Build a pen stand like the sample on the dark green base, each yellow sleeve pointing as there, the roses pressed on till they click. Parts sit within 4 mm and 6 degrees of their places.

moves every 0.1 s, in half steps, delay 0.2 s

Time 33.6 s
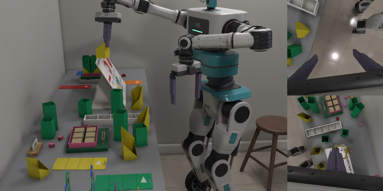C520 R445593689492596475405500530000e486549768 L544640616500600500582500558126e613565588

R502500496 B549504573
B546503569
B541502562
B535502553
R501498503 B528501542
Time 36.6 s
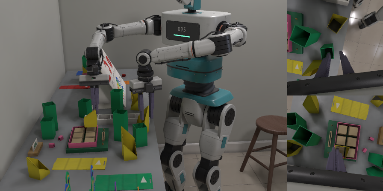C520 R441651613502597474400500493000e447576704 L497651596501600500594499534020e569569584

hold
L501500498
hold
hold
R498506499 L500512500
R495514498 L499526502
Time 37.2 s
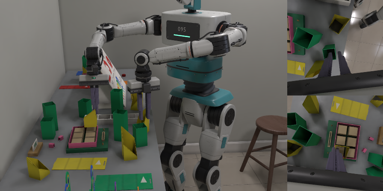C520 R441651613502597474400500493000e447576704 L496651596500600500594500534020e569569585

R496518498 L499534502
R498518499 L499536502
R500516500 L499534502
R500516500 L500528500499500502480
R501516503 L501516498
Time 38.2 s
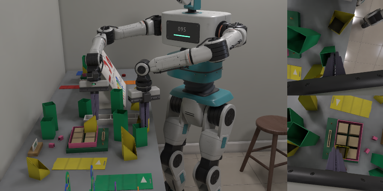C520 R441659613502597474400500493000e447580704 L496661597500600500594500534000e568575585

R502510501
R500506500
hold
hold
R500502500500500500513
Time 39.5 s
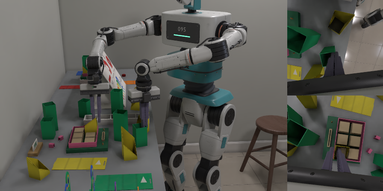C520 R441662614502597474400500493013e447581704 L496661597500600500594500534000e568574585

R500438500 L500456500
R497438507502498501500 L503452499
R493452521 L504456495
R483462543503496499531 L516462483503496499500
R470464568504494500500 L531466465501490498500
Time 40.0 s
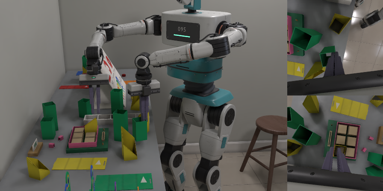C520 R441648615501597475400499492013e445574707 L496652596500600499594501534000e570569584

R460460590506492501500e478470574 L548466447500484500500
R456460605509490500500 L563462432500480500500e571474477
R452460614509490500500 L575460419500478500500
R452462619509490500500 L579462415500478500500
R450464618508490501500 L580462413501476498500
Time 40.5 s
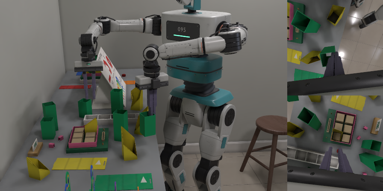C520 R431638637502598480401499485042e440567728 L509641583499600500589501546000e586564579

R451464616508490501500 L580460413501476498500
R450464618509490500500 L578460412501476498500
R450464618511490500500 L577460414498476499500
R450466618510490502500 L572460422498478499500
R448464617508490501500 L563462432501482498500e535484505
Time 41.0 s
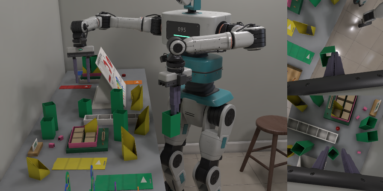C520 R418627669503599486403500476044e441565751 L531631559500600501576500564000e605561577

R448464617508490501500 L549470448501486498500
R449464615510490502500 L531478464498490499500
R449462615509490504500e516492542 L519486478498494499500
R449460615507490503500e517494540 L509494491
R454462609507492503500e513496530
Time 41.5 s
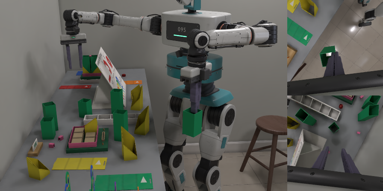C520 R405618698502600493405500468044e445565764 L544623545499600501567500574000e611559578

R459466593508492501500e510492517
R468472571507494503500e503492508
R478478549505496502500e504498506
R486486531
hold
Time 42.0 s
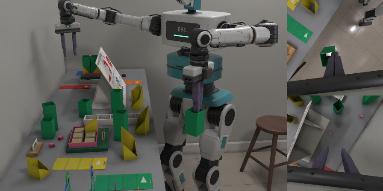C520 R393608726500600499408500460044e448564772 L545622544500600500566500575000e612559578

hold
hold
hold
B499500499
B494500490
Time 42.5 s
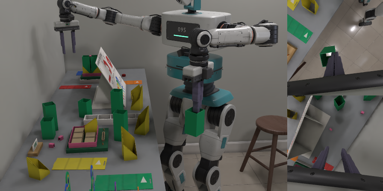C520 R392607729500600500409500459044e448563772 L545622544500600500566500575000e612559578

B484500475
R501500507 L499498502 B472501458
B464502445
L500496504 B459502438
R500498500 B458502436
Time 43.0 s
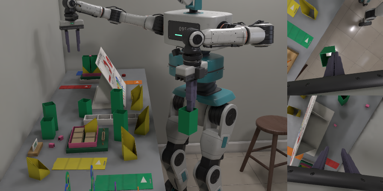C520 R401607751500600500405500468044e465564793 L536622553500600501573500568000e604559581

B461502440
B467502449
B476502462
R498500495 B487501479
L500504496 B499500491
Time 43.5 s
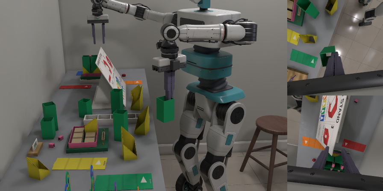C520 R432607801500600499401500489044e501564826 L520622578500600500586500551000e593559589

R496502494 L500504496 B508500486
B516500470
R498502504 L497500503 B522499454
B527498442
R499502502 L497500503 B529498434
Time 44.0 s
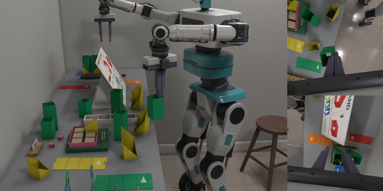C520 R436607812500600500400500498044e506564831 L506622582500600500590500543000e576559587

R502500501 L497500501 B531498431
R502500501 B530498433
B528498439
B523499449
B517499462
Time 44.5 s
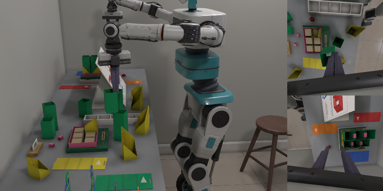C520 R448607843500600500403500523044e521564844 L458622604500600500598500520000e527559591

R501498498 L503500497 B509500478
L503498497
R500498496 L504498495
hold
hold
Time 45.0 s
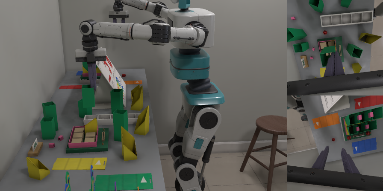C520 R455607854500600500405500532044e525564847 L441622614500600500599500510000e514559594

hold
hold
hold
R502518501503500499500 L497518507
R503540503505500498500 L494536515500502500500
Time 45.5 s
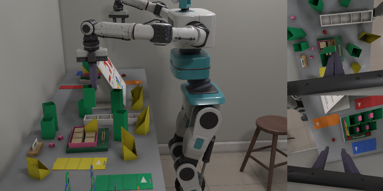C520 R454607853500600500405500532044e525564847 L442622614500600500599500510000e514559594

R505568504508502497500 L490542517497504501500
R507592505511502496500 L491540516
R508614506512502497500 L496536509500502500500
R510628507515502496500 L498530504
R510634507515500496500 L500526500
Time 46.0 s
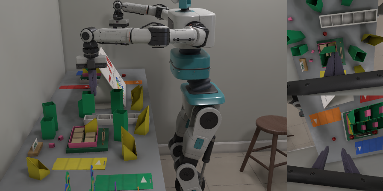C520 R456628855503600508406500533044e528569849 L440632618500600499600500508000e511562595

R510630507515500496500 L500526500
R508618506513502495500 L503526497
R507600505511502496500e473512492 L507524494
R505574504510500498500 L508522492
R503548503506500501500 L508522492
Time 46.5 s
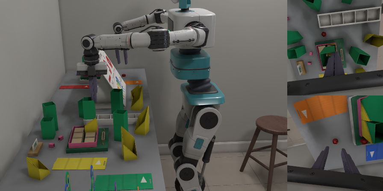C520 R458661856509597522406501534044e524574848 L440639617500600499600500508000e512565594

R502524501 L504524495
R502506501 L503526499
R500500500500500500500 L500528500
L497528501
L496524505
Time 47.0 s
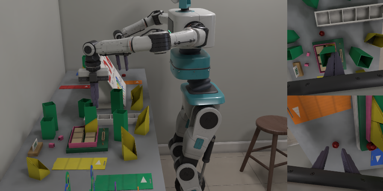C520 R459668857509597524406500535044e522575847 L442646616500600499600500508000e512568593

L496522505
L497520503
L497518503
L497518501
L498516499
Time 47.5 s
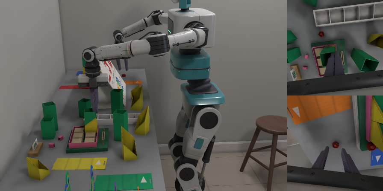C520 R459668857509597524406500534044e522575847 L441652617500600500600500508000e511570594

L500516500
L500518500
L498518499
L498510499
hold
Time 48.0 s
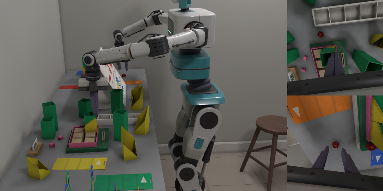C520 R459668857509597524406500534044e522575847 L440657617500600500600500508000e510572595

hold
L500500500500500500513
hold
hold
hold
R500502500 L500498500
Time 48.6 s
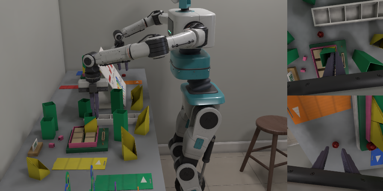C520 R459668857509597524406500534044e522575847 L440657617500600500600500508013e510572595

R500512500 L500482500
R501524498 L500464500
R501532498 L503456503e506478496
R500536500 L505456513e505474498
R500534500 L515464535500498500500
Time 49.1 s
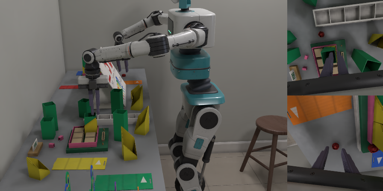C520 R459672857509597524406500535044e521576846 L441651617500600500600500508013e511570594

R500528500500500500476 L524474559500496500507
R500516500 L536480586500496500500
L544484607501496498500
L548486620501496498500
L550488625500496500500
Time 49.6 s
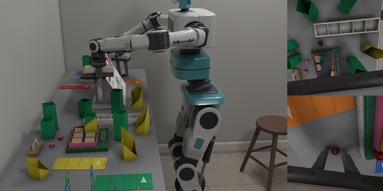C520 R459678857509597525406500535044e519578845 L447644633499600500599501510020e511566594

L551490623500494500500e464484537
L551492623501494498500e457482547
L551494623503494499500e453486556
L552498624503494499500e452490564
L552498624
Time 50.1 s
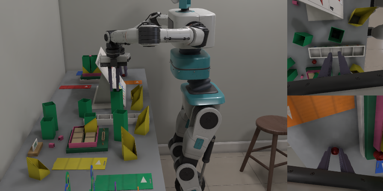C520 R459678857509597525406500535027e519578845 L460641667499600499599501515020e502562603

R500498500 L550498625501496498500
R500488500 L550500625501494498500
R500478500 L551504623502494501500
R500464500 L551506623502494501500
R500452500 L551510623
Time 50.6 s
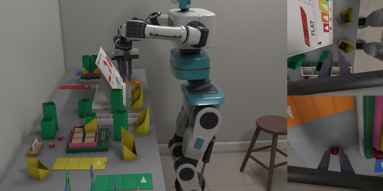C520 R459676857509597524406500534027e520578846 L476641704500600499598501520020e487560631

R501450494498500499500 L548516620503496499500e485504614
R500452485 L545522610502494501500
R505450465497500501500 L536528586502496501500
R509446440495500502500 L525536561
R510438417490500502500 L510538531
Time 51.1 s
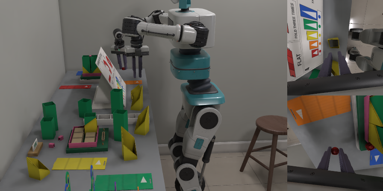C520 R459662853508597523406500534027e525574848 L488646734500600499597500525020e483563662

R512434403488500501500 L502536510
R516434394490500502500e504484500 L499522502
R516438389488502501500e497482497
R515442386488502503500e485482494
R514448384488500503500 L499500497
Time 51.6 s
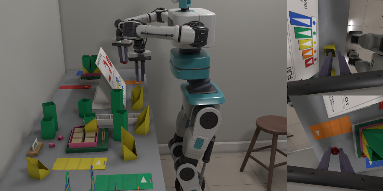C520 R463645826505599515406499534027e527571849 L490653738500600500597500525020e483567666

R516454380488500503500 L499500497500498500500
R516462380486500502500
R515476393488500503500
R513490407488500501500
R511502431491500500500
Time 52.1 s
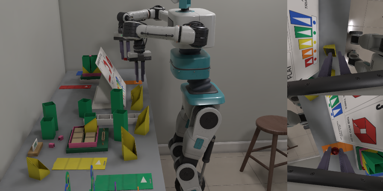C520 R467634798501600505406499534027e522568846 L490653738500600500597500525020e483567666

R505508454493500501500
R502508477
hold
hold
hold
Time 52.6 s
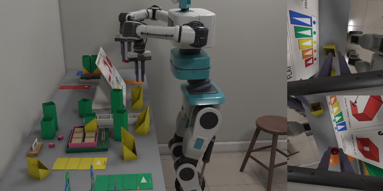C520 R469634784500600500406500535027e515567843 L490653738500600500597500525020e483567666

R496486509 L499516502500502500500
R490472522 L497534503
R481456538 L498544504500502500500
R469446554 L499546502
R459444574 L500544500
R451450590502500501500e512484503 L500538500502500501480
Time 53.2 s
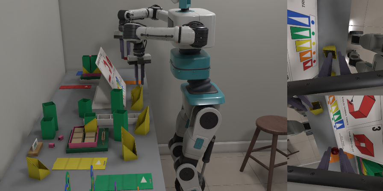C520 R466627790500600499406500535027e518566845 L489660739500600500597500524020e483572668

R451466590e506486501 L500522500
R459480578e500498500 L500506500500500500500
R469494561e498498499
R478500540e496498498 L500500500
R487500519
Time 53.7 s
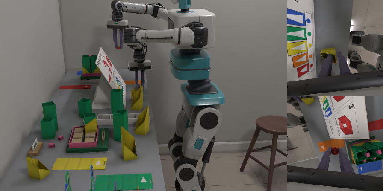C520 R454617812500600499406501535027e520564845 L489667739500600500597500524020e483575668

R498500505
hold
R500500500
hold
L500498500
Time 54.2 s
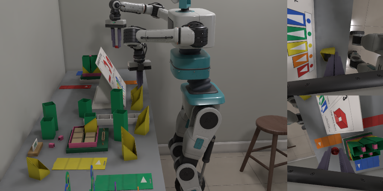C520 R452617816500600500406500535027e520564845 L489667739500600500597500524000e483575668

L500488500
L500476500
L500462500
L498446499
L499422497
L500402491
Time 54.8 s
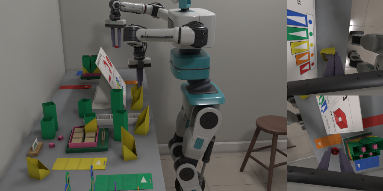C520 R452617816500600500406500535027e520564845 L489660739500600500597500524000e483570667

L498394471
L495396447
L491414417
L488436394
L487460381
